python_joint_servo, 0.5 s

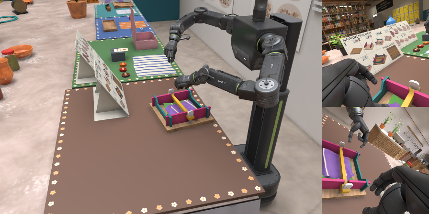R joints 95 73 -99 121 98 -40 -12, 468 -189 230, 10 14 -98, 56 81 17, 30, tips 12 18 105, 20 61 106, 6 61 106, -8 34 56, -17 33 50. L joints 61 58 -75 122 52 -34 60, 484 70 186, 1 -55 -84, -91 34 -23, 27, tips 13 -12 104, 12 -66 105, 6 -36 62, -8 -34 55, -18 -33 50. Torso joints 738. Base. Camera 851 1315 851, -17 -84 -52, -98 21 -2
right.servo_j([1.664, 1.273, -1.722, 2.109, 1.710, -0.693, -0.201])
right.gripper.move(0.030)
right.move_thumb(0.012, 0.018, 0.105)
right.move_index(0.020, 0.061, 0.106)
right.move_middle(0.006, 0.061, 0.106)
right.move_ring(-0.008, 0.034, 0.056)
right.move_little(-0.017, 0.033, 0.050)
left.servo_j([1.063, 1.007, -1.310, 2.130, 0.900, -0.586, 1.042])
left.gripper.move(0.027)
left.move_thumb(0.013, -0.012, 0.104)
left.move_index(0.012, -0.066, 0.105)
left.move_middle(0.006, -0.036, 0.062)
left.move_ring(-0.008, -0.034, 0.055)
left.move_little(-0.018, -0.033, 0.050)
torso.move(0.738)
base.move(0.000, 0.000, 0.000)

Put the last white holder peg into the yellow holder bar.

right.move_thumb(0.013, 0.018, 0.105)
right.move_index(0.020, 0.060, 0.106)
right.move_middle(0.005, 0.060, 0.106)
right.move_ring(-0.008, 0.033, 0.056)
left.servo_j([1.285, 1.179, -1.398, 2.118, 1.437, -0.643, 0.264])
